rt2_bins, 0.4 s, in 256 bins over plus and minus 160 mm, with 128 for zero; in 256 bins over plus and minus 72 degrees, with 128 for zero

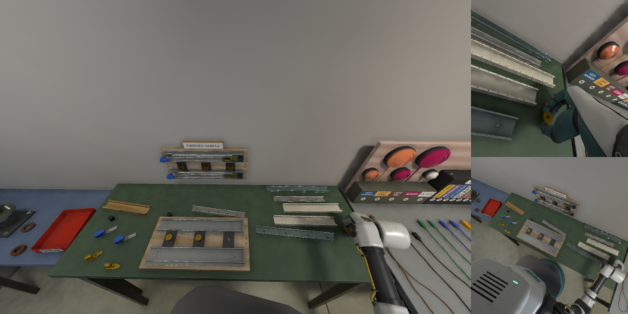R 485 -397 20, 0 0 -100, 99 -16 0, 16, tips 16 29 124, 24 61 125, 6 60 125, -10 40 61, -21 39 55. Base. Camera 75 12 698, 75 16 -64, 20 -98 0

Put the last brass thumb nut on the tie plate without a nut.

0 125 128 173 128 128 137 251 128 131 126 127 127 127 129 127 127 128 129 125 128 128 126 128 128 128
